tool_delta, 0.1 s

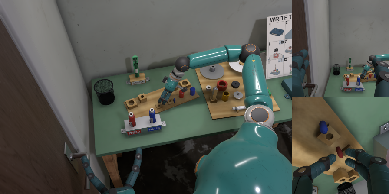R 24 1030 839, -42 89 -15, -21 -26 -94, 17, tips 0 -17 144, 12 18 145, -12 17 145. L -130 640 320, -18 -11 98, 98 3 19, 126, tips 0 75 145, 12 -74 147, -12 -74 147. Base. Camera 1068, -5 77 64, 100 6 0

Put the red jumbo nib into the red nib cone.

R501500501500500500506t500496501i500502501m500503501 L500500500 B500500500
